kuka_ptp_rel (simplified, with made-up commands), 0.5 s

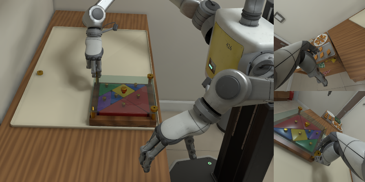R joints 97 76 -115 103 -37 36 113, 557 -216 94, -1 0 -100, 24 97 0, 18, tips 16 33 134, 26 67 135, 6 67 135, -11 47 60. L joints 50 121 -44 141 84 -49 53, 472 422 234, 0 0 -100, -100 0 0, 104, tips 9 10 133, 25 -112 135, 6 -113 135, -11 -113 131. Torso joints 627. Base. Camera 714 936 810, -23 -79 -57, -97 24 6

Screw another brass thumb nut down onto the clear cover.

R: PTP_REL {A1 0.81, A2 0.29, A3 -0.84, A4 0.62, A5 -0.83, A6 -1.42, A7 2.49}
R: GRIP(27.7)
R: SET_thumb({thumb_x -0.4, thumb_y -18.3, thumb_z 3.7})
R: SET_index({index_x 1.5, index_y 12.5, index_z 1.7})
R: SET_middle({middle_x -0.1, middle_y 9.5, middle_z 1.2})
L: PTP_REL {A1 0.01, A2 0.06, A3 -0.02, A4 0.05, A5 -0.01, A6 0.04, A7 0.02}
